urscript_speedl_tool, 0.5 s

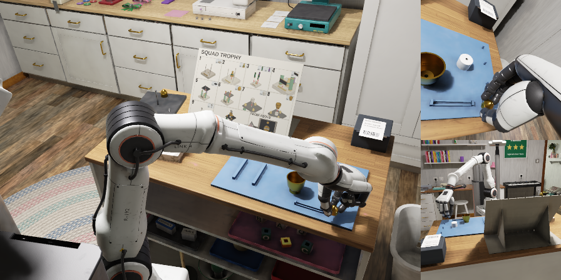R 310 815 758, 0 100 0, 83 0 56, 15, tips 21 46 176, 34 81 178, 8 85 177, -14 57 89, -30 56 80. Base. Camera 1650, -3 59 80, 100 5 0

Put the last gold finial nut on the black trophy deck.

speedl(in_tool([0.133, 0.019, -0.165, 0.00, -0.01, -0.22]), a=5)
rq_move(255)
set_thumb([0.000, 0.012, -0.006])
set_index([-0.001, -0.005, -0.003])
set_middle([0.000, -0.005, -0.003])
set_ring([-0.001, 0.002, -0.012])
set_little([-0.001, 0.002, -0.007])
set_base([0.000, 0.000, 0.000])
